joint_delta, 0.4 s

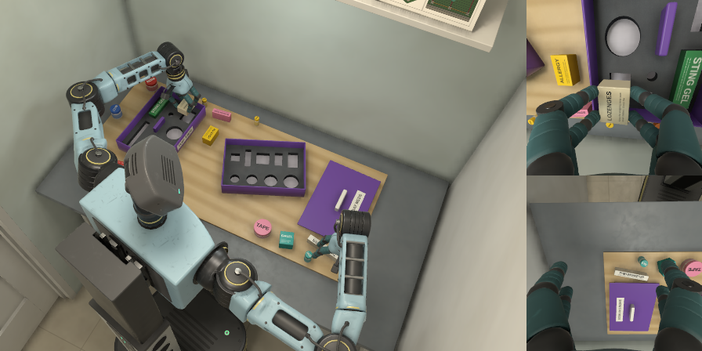R joints 80 93 -70 126 -84 98 109, 353 -370 219, 0 0 -100, -25 97 0, 112, tips 19 -66 131, 19 66 131, -19 66 131, -19 -66 131. L joints 70 63 -72 77 -91 84 113, 523 390 109, 2 -15 -99, -18 97 -15, 35, tips 18 25 131, 19 -26 131, -19 -26 130, -19 25 131. Torso joints 700. Base. Camera -223 -514 1555, 41 30 -86, 64 -77 3

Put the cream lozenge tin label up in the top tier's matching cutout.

R500499500499500500500500 L493498497498495486503485t500493498i500511497m500512497r500489497 B500500500
